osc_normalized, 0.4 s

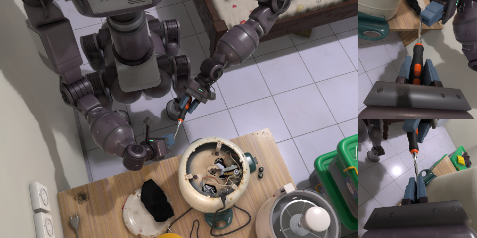R 576 64 111, -40 73 -55, 39 68 62, 4. L 458 154 102, 54 -70 -47, -46 -72 52, 30. Camera 995 19 1281, -39 8 -92, 22 98 -1

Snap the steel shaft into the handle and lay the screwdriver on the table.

[-0.070, 0.044, 0.001, 0.000, 0.000, 0.000, 1.00, 0.000, 0.000, 0.000, 0.000, 0.000, 0.000, 1.00]
